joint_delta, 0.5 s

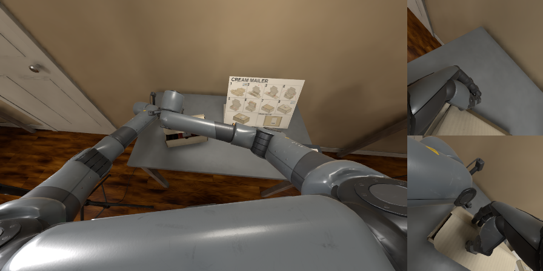R joints 47 13 -62 86 20 -82 68, 566 89 970, -12 0 -99, 99 7 -12, 45, tips 17 17 123, 26 77 125, 6 81 124, -16 83 121. L joints 40 27 -45 57 57 -40 93, 713 137 862, 16 -82 -55, -58 -53 62, 0, tips 17 -41 123, 24 -52 124, 6 -51 124, -13 -51 121. Torso joints 784. Base. Head -6 58. Camera 118 -7 1524, 53 -5 -85, -10 -99 0

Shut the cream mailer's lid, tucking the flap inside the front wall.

R456536414538299568614496t500504500i500498500m500498500r500495500 L502499500497501499499500t500498499i500503499m500500499r500500500 T499
